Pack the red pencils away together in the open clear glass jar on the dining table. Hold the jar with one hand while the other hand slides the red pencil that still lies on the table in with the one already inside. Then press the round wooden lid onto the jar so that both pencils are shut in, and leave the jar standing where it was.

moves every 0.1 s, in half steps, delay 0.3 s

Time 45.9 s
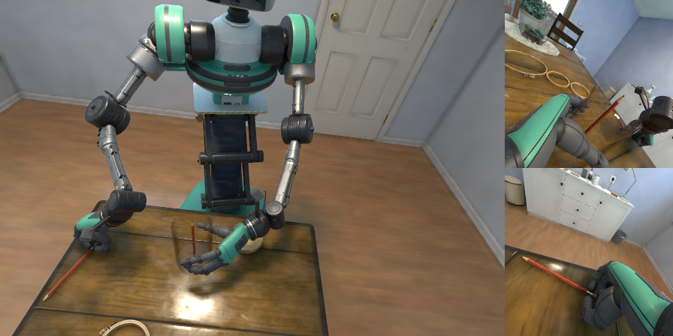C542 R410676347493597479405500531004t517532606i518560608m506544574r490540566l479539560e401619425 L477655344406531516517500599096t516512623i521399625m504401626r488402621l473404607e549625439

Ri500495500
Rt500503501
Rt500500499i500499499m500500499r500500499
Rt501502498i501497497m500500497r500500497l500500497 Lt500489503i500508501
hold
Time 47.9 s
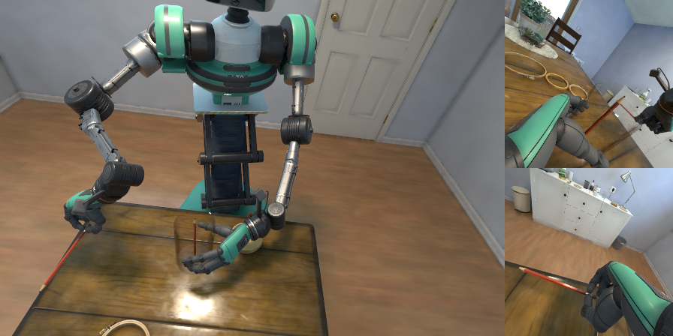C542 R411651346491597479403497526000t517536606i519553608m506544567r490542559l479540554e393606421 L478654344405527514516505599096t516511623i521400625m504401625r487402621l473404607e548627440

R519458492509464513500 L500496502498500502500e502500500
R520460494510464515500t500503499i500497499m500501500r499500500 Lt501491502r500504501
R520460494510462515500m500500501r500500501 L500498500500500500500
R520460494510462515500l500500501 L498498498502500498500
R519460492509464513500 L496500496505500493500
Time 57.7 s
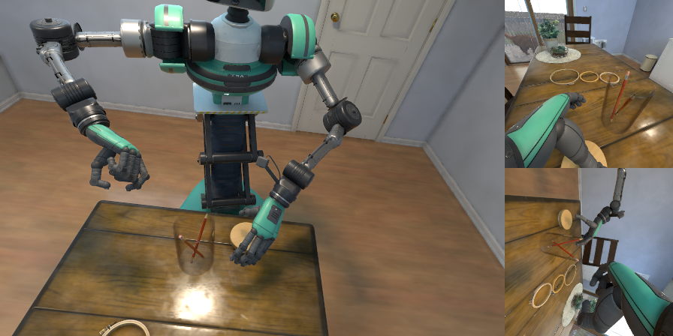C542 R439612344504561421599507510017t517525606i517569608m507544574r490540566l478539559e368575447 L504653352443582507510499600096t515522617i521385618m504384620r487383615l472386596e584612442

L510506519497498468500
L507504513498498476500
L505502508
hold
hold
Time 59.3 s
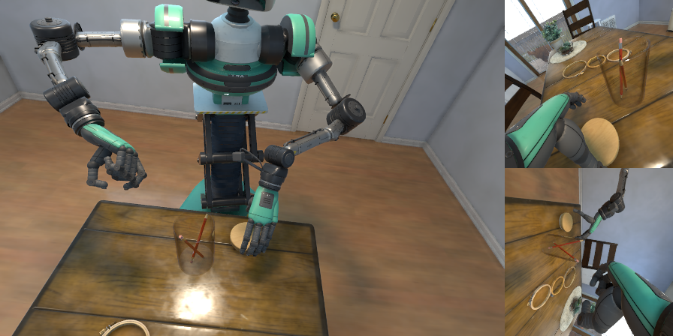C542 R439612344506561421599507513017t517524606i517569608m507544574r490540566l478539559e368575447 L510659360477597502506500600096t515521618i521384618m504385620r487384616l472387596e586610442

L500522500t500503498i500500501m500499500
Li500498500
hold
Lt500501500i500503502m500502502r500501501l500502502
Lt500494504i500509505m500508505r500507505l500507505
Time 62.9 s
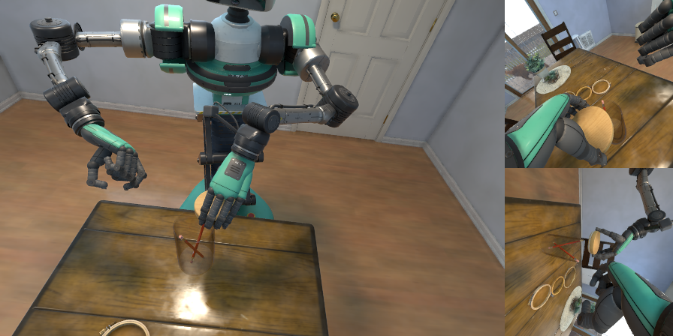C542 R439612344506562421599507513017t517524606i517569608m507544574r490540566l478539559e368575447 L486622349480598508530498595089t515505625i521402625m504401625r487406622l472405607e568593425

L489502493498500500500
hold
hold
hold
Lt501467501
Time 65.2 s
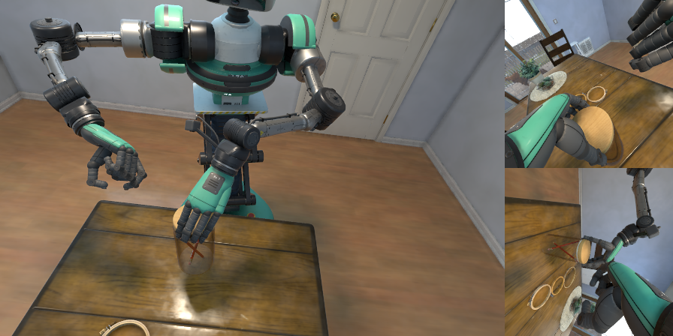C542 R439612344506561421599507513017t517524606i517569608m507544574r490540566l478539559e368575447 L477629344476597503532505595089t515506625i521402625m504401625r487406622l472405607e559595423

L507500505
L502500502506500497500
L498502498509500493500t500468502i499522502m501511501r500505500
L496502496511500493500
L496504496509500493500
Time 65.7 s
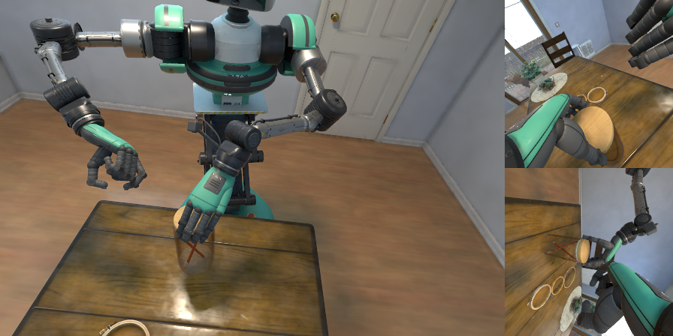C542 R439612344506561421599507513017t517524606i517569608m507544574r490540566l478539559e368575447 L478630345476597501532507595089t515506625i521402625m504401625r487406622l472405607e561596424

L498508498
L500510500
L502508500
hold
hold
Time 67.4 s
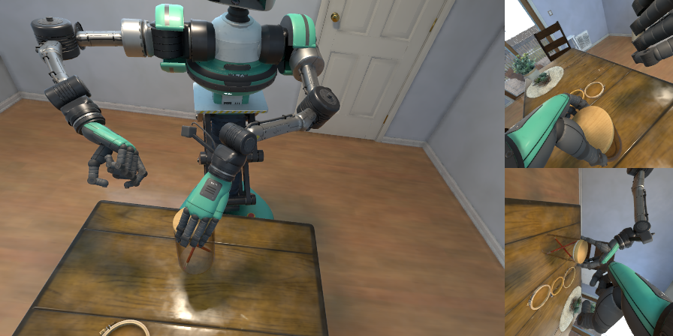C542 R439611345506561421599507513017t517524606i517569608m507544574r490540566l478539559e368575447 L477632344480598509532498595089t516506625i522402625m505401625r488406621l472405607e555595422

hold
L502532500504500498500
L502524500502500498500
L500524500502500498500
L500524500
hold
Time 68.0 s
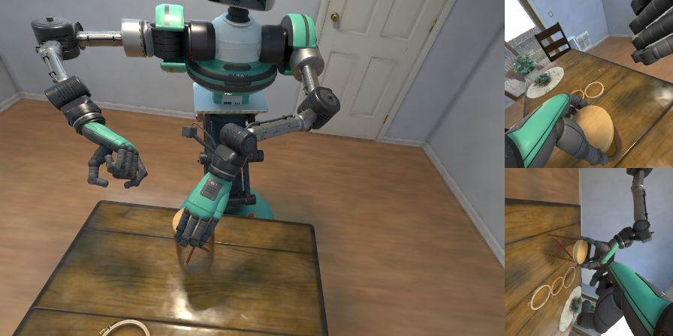C542 R439611345506561421599507513017t517524606i517569608m507544574r490540566l478539559e368575447 L477632344480598507532500595089t517505625i522402625m505401625r488406621l472405607e555595423

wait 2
L500516500
L500510500t500473502i499515502m499508500r500503501
L500508500t500491501i500505501m500503500r500501500
L500506500t500501500i500499500m500499500r500499500
Lt500501500i500499500l500499499
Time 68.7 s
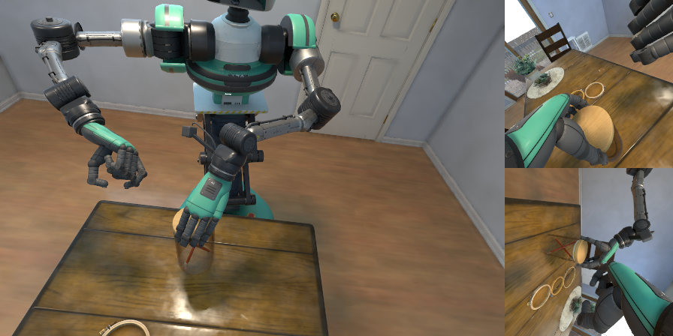C542 R439611345506561421599507513017t517524606i517569608m507544574r490540566l478539559e368575447 L477632344480598507532499595089t517505625i522401625m505400625r488406621l472405607e556595423

L502502502t500501500i500498500m500498500r500498500l500498499
L500498502t500501500i500498500m500498500r500497500
L500490500t500504499i500495500m500494500r500493500l500496499
L500472500t499510495i500490496m500490497r500486497l500490495
L502454502t499511495i499489495m499489496r500484496l501488493
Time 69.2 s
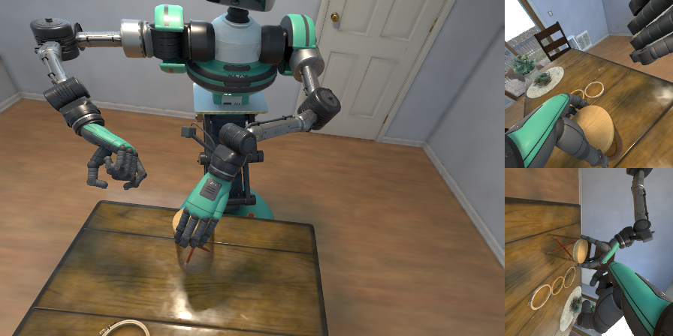C542 R439611344506561421599507513017t517524606i517569608m507544574r490540566l478539559e368575447 L477632344481598508532498595094t517508624i522399625m505399625r488404621l472405606e556595423

L509438507501500506500r500488496
L522434516503500512500
L545442530506500522500t499501499i500499499l499496497
L560454542511500529500e585516528
L569468547511500533500
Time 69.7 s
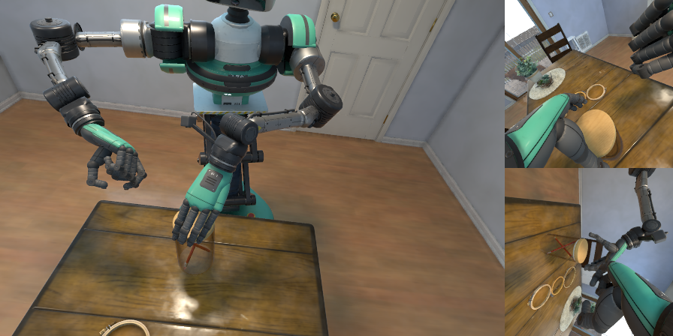C542 R439611344506561421599507513017t517524606i517569608m507544574r490540566l478539559e368575447 L478625345480598509532498595096t516519620i521387620m504387622r487387618l473392600e557592422

L565470546511500531500
L552480537509500525500
L537484527508500517500
L517494514505500510500
hold
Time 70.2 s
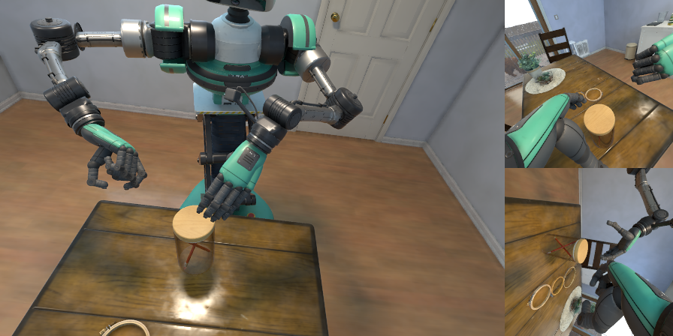C542 R439611344506561421599507513017t517524606i517569608m507544574r490540566l478539559e368575447 L491613354458590515532499595096t515520619i521386619m504386621r487385617l472389598e575596429

L500500500
hold
hold
hold
hold
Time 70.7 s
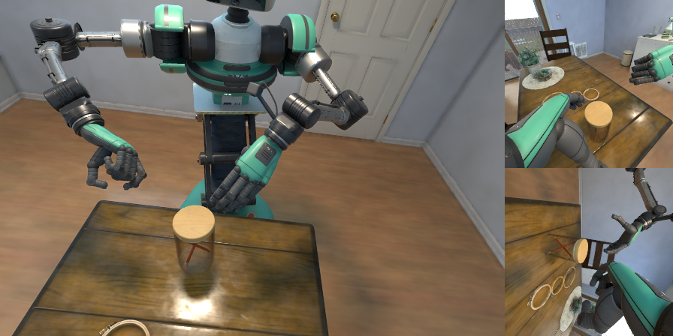C542 R439612344506561421599507513017t517524606i517569608m507544574r490540566l478539559e368575447 L495611358451585518532499595096t515520619i521386619m504386621r487385617l472389598e580599432

hold
hold
hold
hold
hold
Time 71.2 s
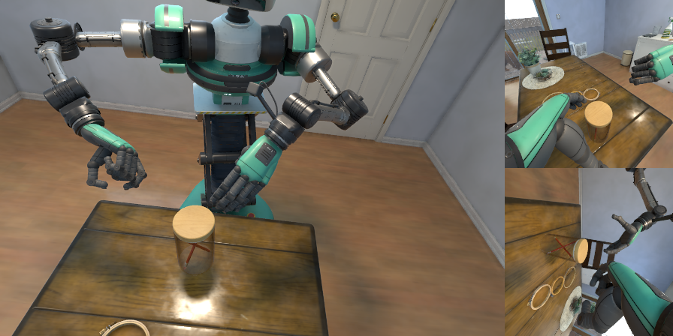C542 R439612344506561421599507513017t517524606i517569608m507544574r490540566l478539559e368575447 L495611358451585518532499595096t515520619i521386619m504386621r487385617l472389598e580598432

hold
hold
hold
hold
hold
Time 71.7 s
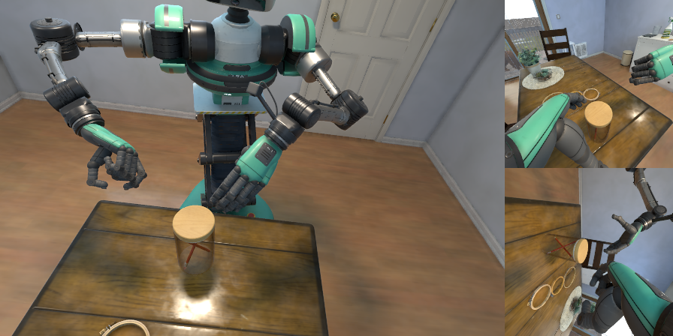C542 R439612344506561421599507513017t517524606i517569608m507544574r490540566l478539559e368575447 L495611358451585518532499595096t515520619i521386619m504386621r487385617l472389598e580598432

done
